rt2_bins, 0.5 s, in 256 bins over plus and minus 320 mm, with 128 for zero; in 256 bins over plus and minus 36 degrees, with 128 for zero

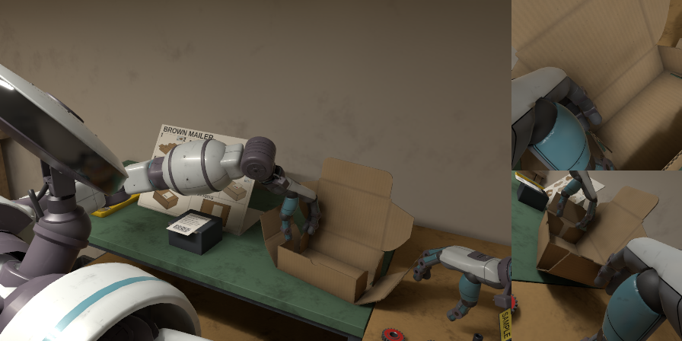R 755 -429 921, 19 33 -93, 44 81 38, 80, tips 22 9 153, 30 111 155, 6 108 154. L 794 -57 933, -1 -7 -100, -94 35 -2, 52, tips 21 -22 153, 30 -94 154, 6 -94 154. Base. Camera -108 -528 1470, 77 53 -34, 58 -82 3

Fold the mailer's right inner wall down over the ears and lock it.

0 128 131 125 128 128 128 89 128 128 128 128 127 128 128 128 128 128 128 128 128 128 128 131 128 128 128 128 128 128 128 128 128 128 128 128
